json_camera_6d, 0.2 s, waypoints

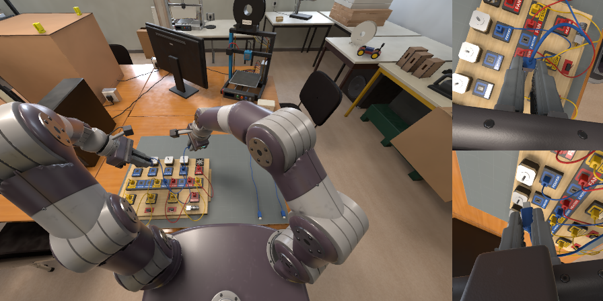R -145 -18 672, -40 35 85, 41 90 -19, 14. L -302 43 599, 50 41 77, 21 80 -57, 14. Base. Camera 761, 0 -62 -79
{"right": {"position": [-0.145, -0.018, 0.672], "rotation": [0.824, -0.270, 0.498, 0.405, 0.895, -0.186], "gripper": 0.014}, "left": {"position": [-0.302, 0.043, 0.599], "rotation": [0.843, -0.441, -0.309, 0.210, 0.798, -0.565], "gripper": 0.014}, "base": [0.000, 0.000, 0.000]}

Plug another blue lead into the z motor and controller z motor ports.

{"right": {"position": [-0.180, 0.029, 0.659], "rotation": [0.900, 0.020, 0.435, 0.156, 0.918, -0.365], "gripper": 0.000}, "left": {"position": [-0.297, 0.050, 0.652], "rotation": [0.871, -0.344, -0.350, 0.115, 0.837, -0.535], "gripper": 0.000}, "base": [0.000, 0.000, 0.000]}
